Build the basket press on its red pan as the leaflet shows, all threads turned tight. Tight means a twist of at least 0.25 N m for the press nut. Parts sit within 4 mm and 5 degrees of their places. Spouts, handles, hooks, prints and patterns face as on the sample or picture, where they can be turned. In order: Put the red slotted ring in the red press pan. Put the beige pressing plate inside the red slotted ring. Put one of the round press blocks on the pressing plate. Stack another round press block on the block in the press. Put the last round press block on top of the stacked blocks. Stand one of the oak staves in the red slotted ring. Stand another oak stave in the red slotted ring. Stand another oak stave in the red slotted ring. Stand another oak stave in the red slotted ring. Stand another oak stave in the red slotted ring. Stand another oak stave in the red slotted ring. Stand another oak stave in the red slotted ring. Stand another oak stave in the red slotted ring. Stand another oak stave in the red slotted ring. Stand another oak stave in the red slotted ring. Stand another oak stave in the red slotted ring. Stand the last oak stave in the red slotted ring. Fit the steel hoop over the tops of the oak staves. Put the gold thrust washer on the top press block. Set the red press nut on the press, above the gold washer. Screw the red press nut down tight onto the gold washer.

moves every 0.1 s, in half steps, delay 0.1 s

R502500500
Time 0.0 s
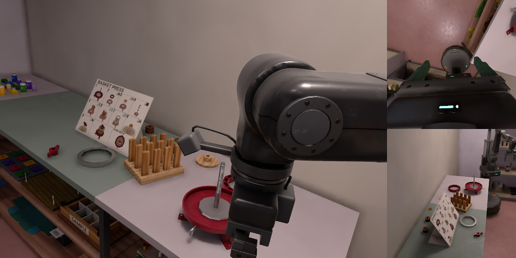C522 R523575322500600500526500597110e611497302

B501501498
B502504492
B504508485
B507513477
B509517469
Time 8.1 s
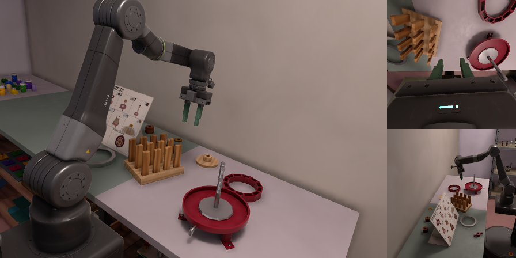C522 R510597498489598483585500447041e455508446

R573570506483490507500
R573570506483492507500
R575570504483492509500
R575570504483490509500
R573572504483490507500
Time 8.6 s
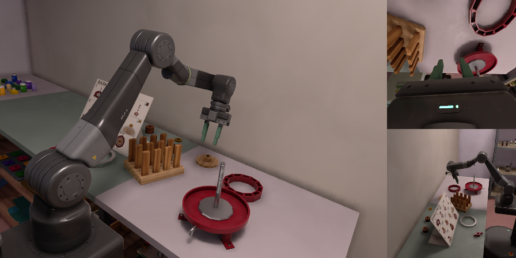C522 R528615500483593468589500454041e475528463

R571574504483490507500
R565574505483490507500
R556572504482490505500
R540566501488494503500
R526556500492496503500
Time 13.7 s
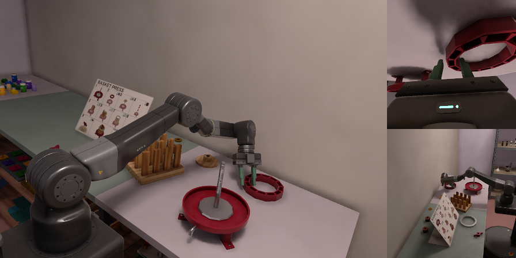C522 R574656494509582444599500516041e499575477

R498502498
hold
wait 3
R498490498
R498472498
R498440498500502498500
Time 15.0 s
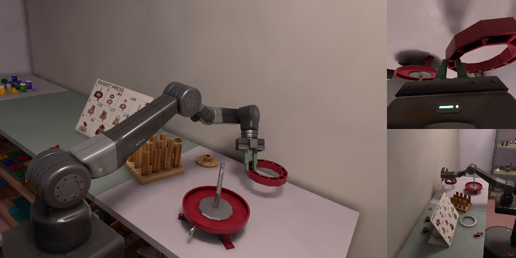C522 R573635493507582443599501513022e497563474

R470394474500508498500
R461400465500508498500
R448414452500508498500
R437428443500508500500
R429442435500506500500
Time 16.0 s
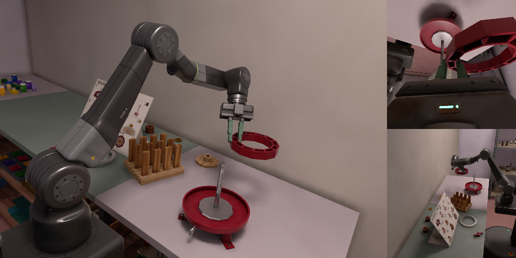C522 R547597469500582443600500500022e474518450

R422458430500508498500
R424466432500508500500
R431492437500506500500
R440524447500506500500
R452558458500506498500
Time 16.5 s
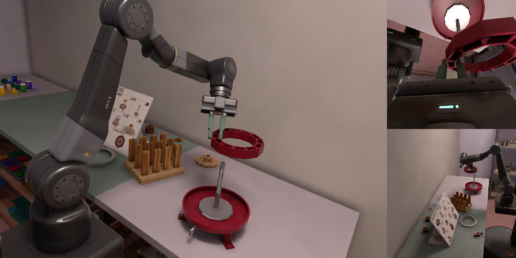C522 R525588449495582444600500492022e458504434

R468584470498508498500
R481602483
R489606493500504500500
R496604496
R498598498
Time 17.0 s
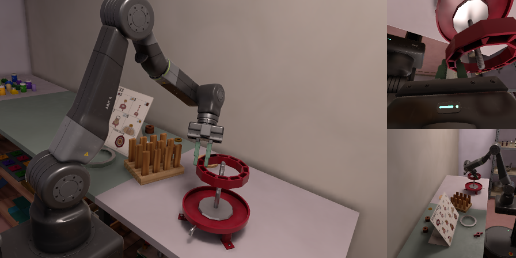C522 R517608442492582443599501487022e461506436

R498582498
R498564500
R498542498
R498524500
R500508500
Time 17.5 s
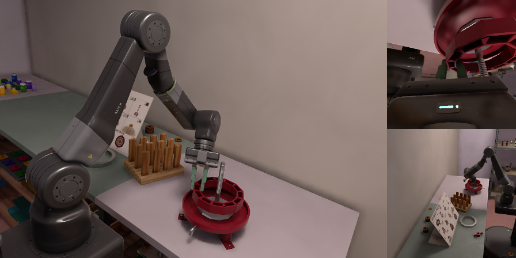C522 R517632442491582443599501486022e470514445

hold
hold
R498498500
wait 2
R498504498500500496500
R498512498
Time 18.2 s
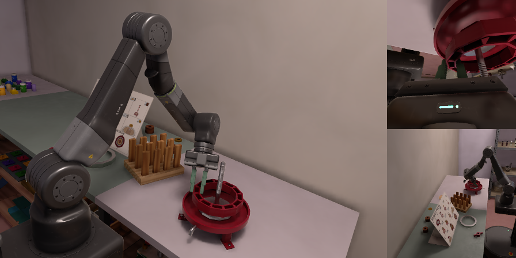C522 R517633442492582444599501487022e471514446

R498518498498500496500
R498520498
R498522498
R498524500
R498522500
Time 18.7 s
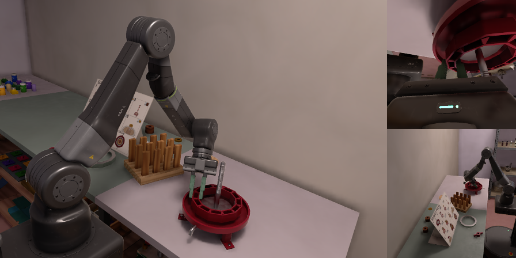C522 R517639441493582443599499487022e473517448

R498516500
hold
R500502500
hold
hold
R498498500
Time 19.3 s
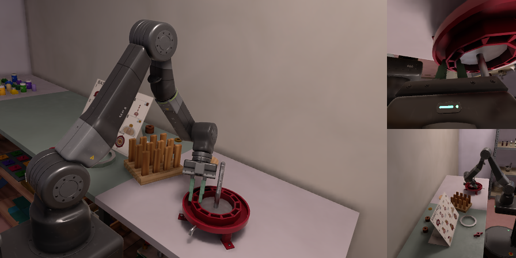C522 R517642442493582443599500487022e475519450

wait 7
R498498498500500500518
hold
hold
hold
hold
hold
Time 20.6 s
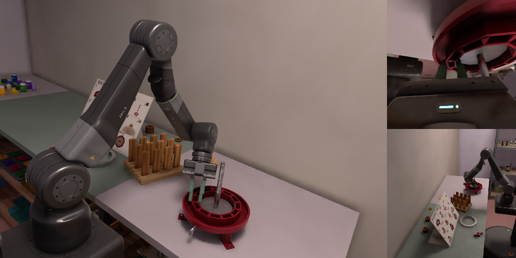C522 R517642442492582443599500487022e475519450

hold
hold
R500498500
R500488500
R500478500
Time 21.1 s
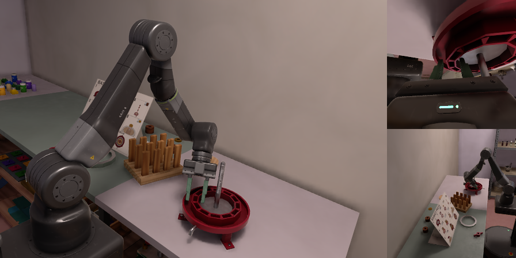C522 R517641442493582443599499487040e474519450

R499466510500504500500
R496462526500510500500
R496470544498520500500
R494484557496530500520
R493494563494536502500
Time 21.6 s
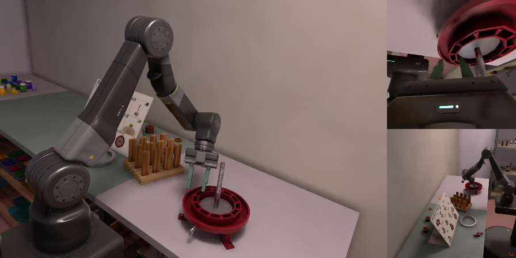C522 R517634449487581443597499476040e472517449

R493498565494538502500
R493500567496540502500
R493502567496540502500
R493504565496540502500
R495506567496538504500
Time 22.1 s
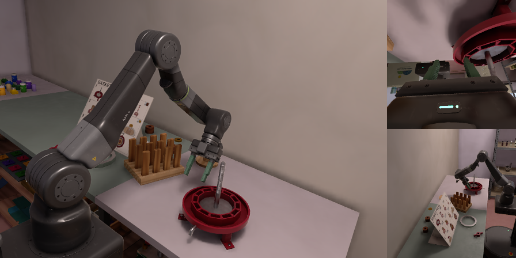C522 R515634467466578448583499444060e477525458

R497506566496538504500
R499506566496540504500
R503506566498540504500
R505506568498538504500
R507506568498538504500
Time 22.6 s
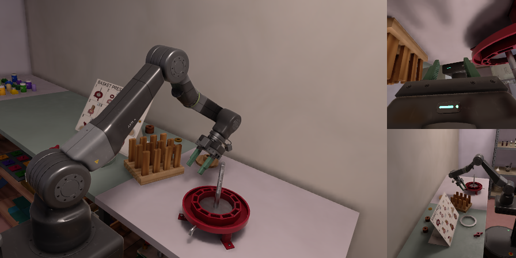C522 R516636485446575461558499418060e484536464

R509504567498540504500
R513504567498540504500
R515506567498540504500
R515506567498540506500
R517504567500540506500
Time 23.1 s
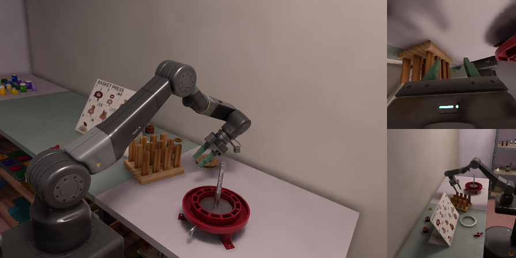C522 R519637503433572481525498403060e491547468

R521504565500538504500
R523506564500538504500
R525506564502540504500
R527504566502540506500
R529504564502540506500
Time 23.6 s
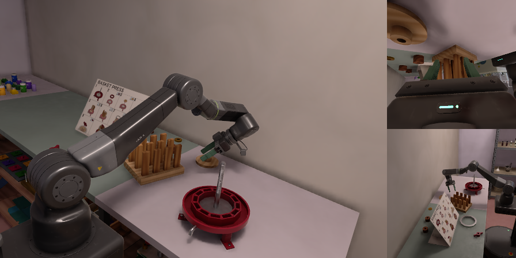C522 R526639521427569507490499401060e497557469

R531506564502540504500
R531506562502538504500
R529508560502536504500
R527512556502530504500
R524514548502522502500
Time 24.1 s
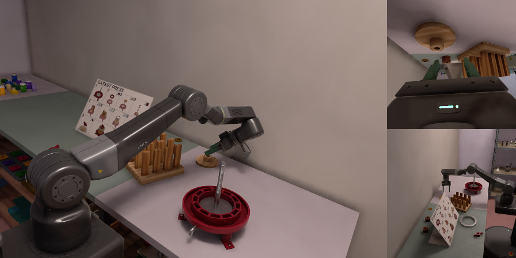C522 R534641538431565532457498410060e502566470

R517514533502512500500
R508512519
R503508508
hold
R498498498500502500500
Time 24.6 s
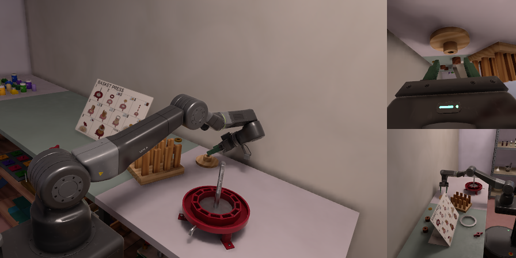C522 R537645544433564537451499413060e504574471

hold
hold
R494506502
R490514505502500498500
R485528507
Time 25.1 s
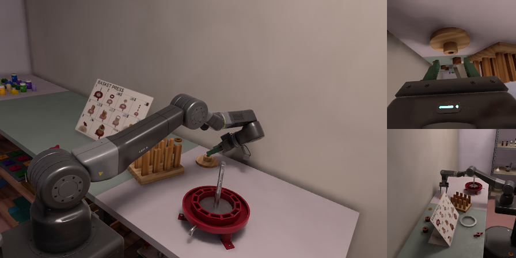C522 R537646545433564538450499413060e504574471

R483536507
R483536507
R486528505500500500460
R488518503500500500460
R492512503500500500460
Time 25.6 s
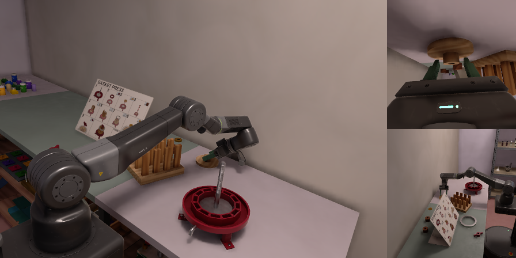C522 R533654546433564538450500413060e503576473

R494506502
R498502500500500500461
hold
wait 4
R496488500
R496472498
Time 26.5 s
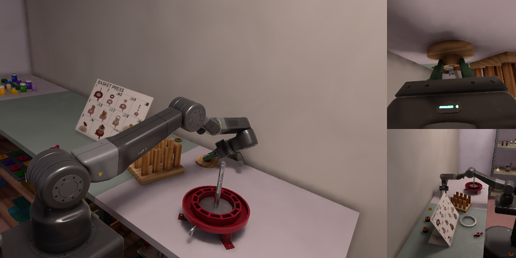C522 R533655547433564538450500413039e503577474

R498440496
R499416490
R498400480500502498500
R498396470500504500500
R498396456
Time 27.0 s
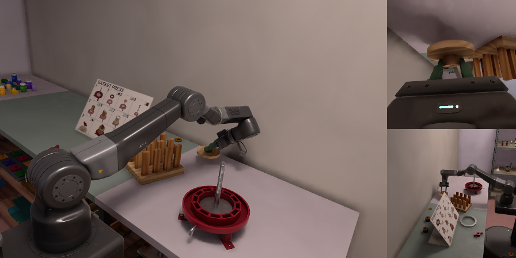C522 R533639545434565539449500414039e500565471

R499404442500502500500
R500416426500502500500
R499428414500504500500
R498444404
R498454398500502500500
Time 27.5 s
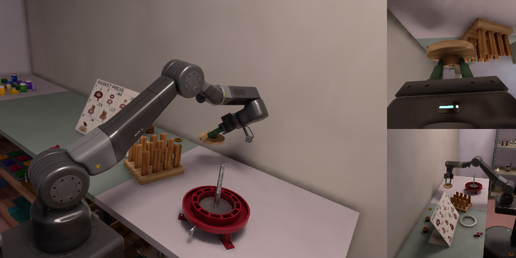C522 R533616529435564541446500416039e496542458

R498460396500502500500
R498460394500502500500
R498462394500502500500
R500462394498504500500
R500462396
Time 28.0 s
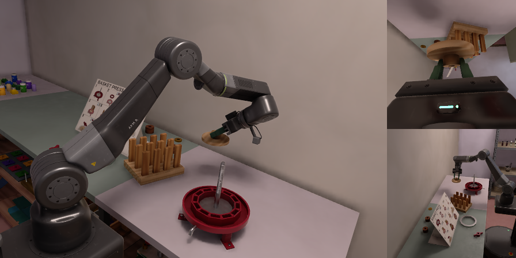C522 R533605501437564543444501417039e492526442

R498462396500502500500
R498462396500502500500
R498462394500504500500
R498462394
R498464394500502500500
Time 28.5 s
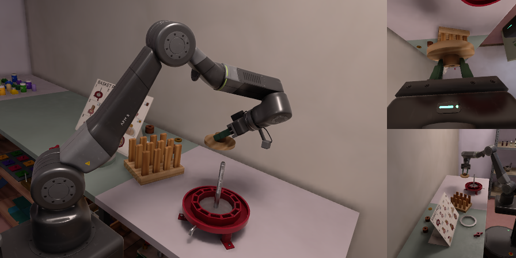C522 R533595473438564545441501419039e487516426

R498472398498502500500
R496480402498502500500
R497496416
R497510436500500500500
R497518464
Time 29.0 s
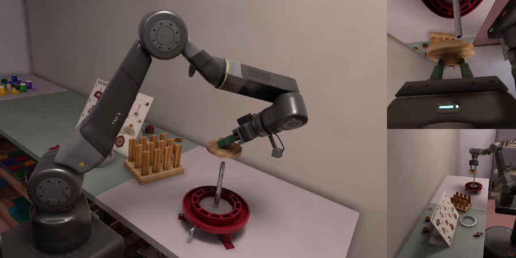C522 R533589447439565547439500421039e483512414

R499518484500500500500
R498510496
hold
hold
hold
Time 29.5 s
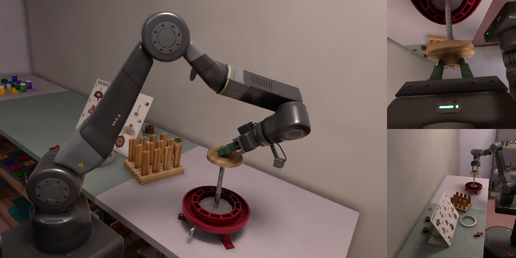C522 R533593442439564547439500421039e485512412

hold
R498506500
R496514500500502502500
R496520500
R498526498500500500500
R498540498
R498556500
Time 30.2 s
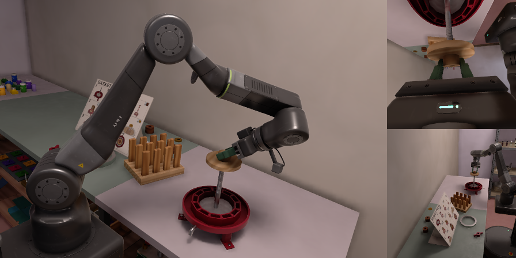C522 R533597442439564547439500421039e487514413

R496566500
R498568500
R498568500
R498570500
R496570498
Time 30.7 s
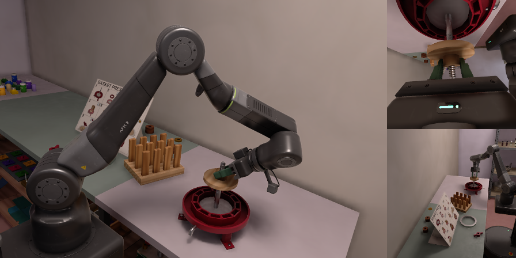C522 R533615442439564547439500421039e494519414

R496570498
R498566498
R498562500
R498548500
R498534500
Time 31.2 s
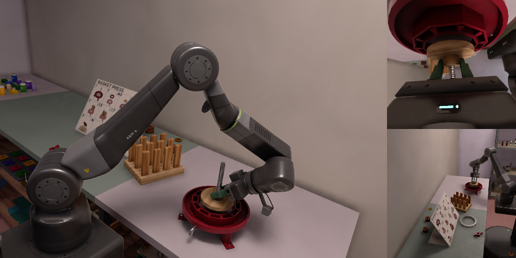C522 R533631442439564547439500421039e503528416

R498520498
R496512498
hold
R498504500
hold
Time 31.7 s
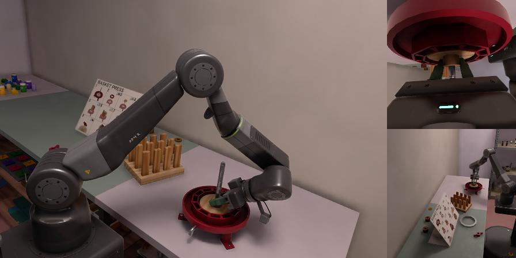C522 R533638442439564547439500421039e506531416

hold
R498498500
hold
hold
hold
R498498500500500500521
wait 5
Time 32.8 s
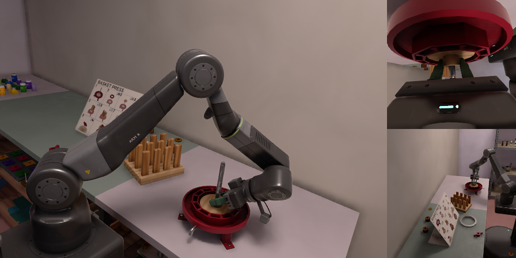C522 R533638442439564547439500421039e506531416

hold
hold
R496496498
R496486500
R502476496
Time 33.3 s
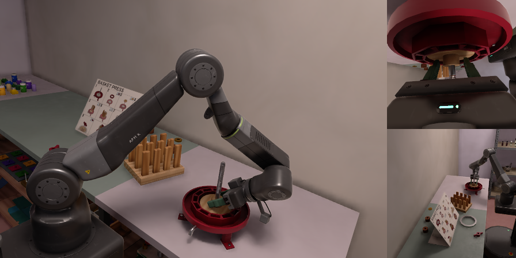C522 R533638442439564547439500421060e506531416

R513470489
R531468482
R556468477
R573474488498498498510
R576482518
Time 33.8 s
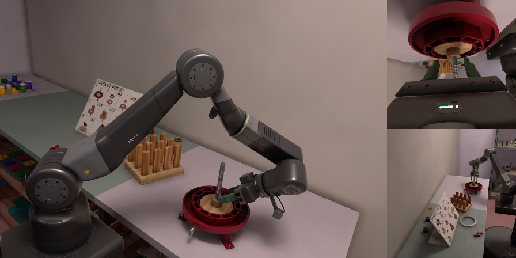C522 R542630438439564547439500421060e506530414

R562490553500498498500
R541500581500498498500
R516506599500498498500
R492508607500498498500
R474510606500498498500
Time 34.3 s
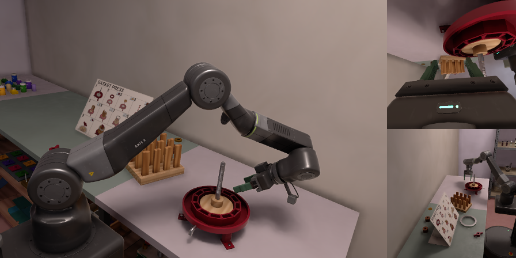C522 R554630453439565544441499419070e512539422

R460510603500498498500
R454510602500498498500
R450508600500496498500
R448508600500496498500
R444510599500498498500
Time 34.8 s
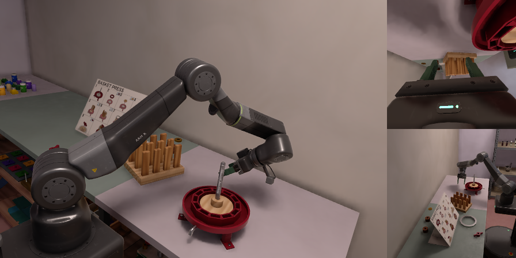C522 R544633484438567542444500417070e506539437

R442510597498498498500
R441510595498498498500
R441510595500498498500
R439510593500498498500
R437510593500498498500
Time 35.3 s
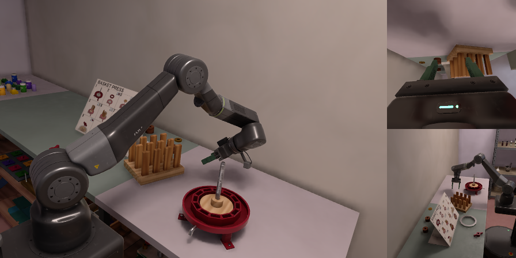C522 R529636510438568539446499416070e498539451

R437510593500498498500
R437510593500498498500
R437510591500498498500
R437510591500498498500
R435510591500496498500
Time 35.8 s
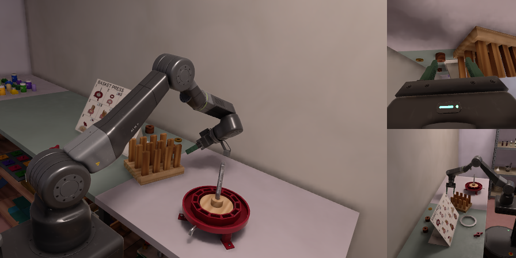C522 R512639535438569537448499415070e489542465

R435510589
R437512587500498498500
R442512581
R451514566
R464514549
